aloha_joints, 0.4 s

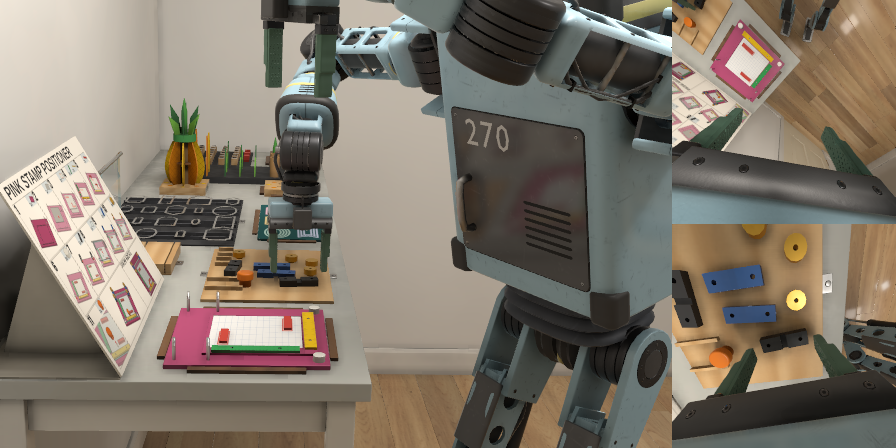R joints 74 92 -103 137 58 -63 -13, 212 -389 865, 0 0 -100, -91 41 0, 80. L joints 112 0 -67 76 95 -114 79, 430 -43 1228, 0 0 -100, 0 100 0, 110. Torso joints 499. Base. Camera 978 879 1325, -54 -81 -25, -84 55 4
[1.955, 0.003, -1.178, 1.329, 1.652, -1.990, 1.375, 1.00, 1.288, 1.612, -1.792, 2.399, 1.012, -1.097, -0.220, 0.72, 0.499, 0.000, 0.000, 0.000]

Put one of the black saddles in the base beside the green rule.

[1.955, 0.003, -1.178, 1.328, 1.652, -1.990, 1.375, 1.00, 1.263, 1.587, -1.810, 2.371, 0.978, -1.066, -0.204, 0.72, 0.499, 0.000, 0.000, 0.000]
